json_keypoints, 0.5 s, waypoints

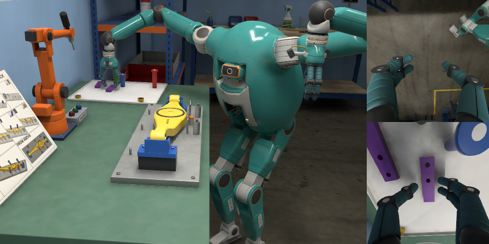R 368 -640 835, -2 0 -100, -70 71 1, 39, tips 0 -29 146, 12 28 146, -12 28 147. L 297 463 1034, 0 -1 -100, -76 -65 1, 59, tips 0 39 145, 12 -38 147, -12 -38 147. Base. Camera 1324 1058 1330, -62 -71 -34, -76 65 3
{"right": {"points": [369.9, -639.6, 955.0, 388.7, -660.9, 834.7, 347.1, -618.4, 835.4], "thumb": [0.0, -28.7, 145.7], "index": [11.5, 27.7, 146.3], "middle": [-11.5, 27.9, 146.5]}, "left": {"points": [296.9, 465.0, 1153.5, 266.5, 437.5, 1033.9, 326.6, 489.4, 1033.1], "thumb": [0.0, 38.8, 145.5], "index": [11.5, -37.9, 146.9], "middle": [-11.5, -37.6, 146.6]}, "base": [0.0, 0.0, 0.000]}

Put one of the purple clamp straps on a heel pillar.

{"right": {"points": [369.4, -639.3, 940.7, 388.6, -660.9, 820.5, 347.0, -618.2, 820.9], "thumb": [0.0, -28.7, 145.8], "index": [11.5, 28.4, 146.2], "middle": [-11.5, 28.5, 146.4]}, "left": {"points": [296.6, 465.4, 1153.7, 265.9, 437.5, 1034.2, 326.8, 490.2, 1033.4], "thumb": [0.0, 39.7, 145.4], "index": [11.5, -38.6, 146.9]}, "base": [-0.1, -0.1, 0.000]}
